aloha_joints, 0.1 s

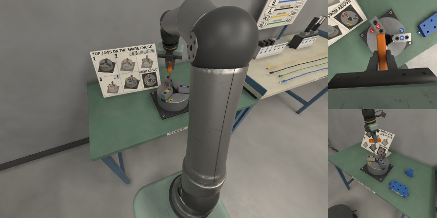R joints 16 15 6 94 -8 57 23, 567 -128 1093, 22 -14 -97, -51 -86 0, 19. Torso joints 480. Camera 4 123 1487, 60 -23 -77, -36 -93 0
[0.282, 0.261, 0.096, 1.635, -0.137, 1.002, 0.409, 0.17, 0.480]

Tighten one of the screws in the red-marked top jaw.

[0.282, 0.261, 0.096, 1.635, -0.138, 1.002, 0.408, 0.00, 0.480]
